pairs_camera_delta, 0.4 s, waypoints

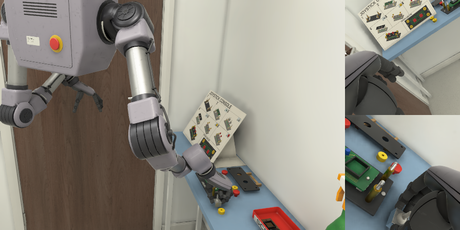R 167 316 1094, -6 94 33, 97 -2 24, 21, tips 15 28 124, 22 63 125, 5 65 125, -11 40 62, -27 37 56. L -400 -26 1379, -6 94 34, -94 7 -34, 96, tips 15 12 123, 26 -105 124, 5 -106 125, -16 -106 122, -40 -102 103. Base. Camera 1484, 6 -94 -34

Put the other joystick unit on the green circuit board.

R: position x=+6 y=-71 z=-5 rotation rx=+0.4 ry=+0.6 rz=+0.0 grip=-15 thumb thumb_x=+2 thumb_y=+16 thumb_z=-4 index index_x=-1 index_y=-10 index_z=-3 middle middle_x=+0 middle_y=-7 middle_z=-3 ring ring_x=+0 ring_y=+1 ring_z=-4 little little_x=+0 little_y=+1 little_z=-3 | L: position x=+0 y=-1 z=+0 | base forward=+0 left=+0 turn_left=+0.0
